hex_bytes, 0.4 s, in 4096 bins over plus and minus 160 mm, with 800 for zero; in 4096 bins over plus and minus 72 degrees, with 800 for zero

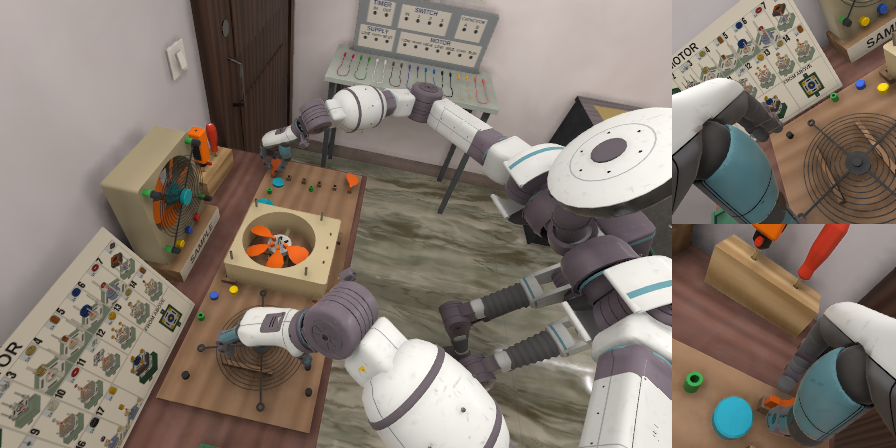R -123 821 981, -5 100 1, -97 -5 25, 8, tips 22 38 153, 23 78 155, 9 54 93. L -52 680 274, 0 100 0, 98 0 -18, 119, tips 22 14 152, 30 -130 154, 6 -130 154. Base. Camera 1697, 8 74 66, 99 -11 0

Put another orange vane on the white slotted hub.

8027FC85E800800805EE0800800800800800800800800800800800800800800800000800800800800800800800800800800800800
